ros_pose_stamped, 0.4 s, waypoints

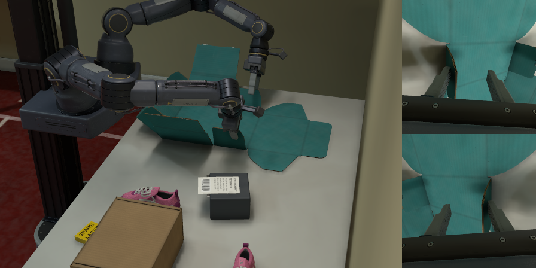R 606 -133 83, -1 56 -83, 0 -83 -56, 60. L 607 111 83, -1 -56 -83, 0 -83 56, 60. Base. Camera 961 -1693 1046, -25 81 -53, 96 28 -2
right_pose: {position: {x: 0.6059, y: -0.1328, z: 0.0831}, orientation: {x: -0.956, y: 0.000, z: 0.004, w: 0.293}}
right_gripper: {position: 0.0603}
left_pose: {position: {x: 0.6072, y: 0.1110, z: 0.0835}, orientation: {x: 0.956, y: 0.000, z: -0.003, w: 0.295}}
left_gripper: {position: 0.0599}
base: {forward: 0.0000, left: 0.0000, turn_left: 0.000}

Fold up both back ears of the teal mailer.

right_pose: {position: {x: 0.6076, y: -0.0854, z: 0.0731}, orientation: {x: -0.954, y: 0.000, z: 0.001, w: 0.300}}
right_gripper: {position: 0.0601}
left_pose: {position: {x: 0.6055, y: 0.0636, z: 0.0735}, orientation: {x: 0.954, y: 0.000, z: -0.003, w: 0.300}}
left_gripper: {position: 0.0597}
base: {forward: 0.0004, left: 0.0005, turn_left: 0.000}
